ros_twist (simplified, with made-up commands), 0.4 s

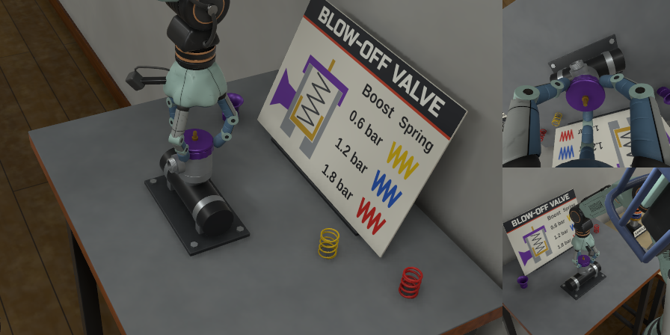R 433 -14 148, -1 0 -100, 84 54 -1, 55, tips 0 -36 146, 32 12 146, -29 20 146. Base. Camera -30 -819 857, 45 63 -63, 83 -55 5

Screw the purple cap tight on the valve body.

twist: {linear: {x: 0.000, y: 0.000, z: 0.030}, angular: {x: 0.00, y: 0.00, z: 0.04}}
gripper: {position: 0.069}
thumb: {thumb_x: 0.000, thumb_y: -0.030, thumb_z: 0.003}
index: {index_x: 0.032, index_y: 0.015, index_z: 0.003}
middle: {middle_x: -0.027, middle_y: 0.022, middle_z: 0.003}
cmd_vel: {linear: {x: 0.000, y: 0.000}, angular: {z: 0.000}}
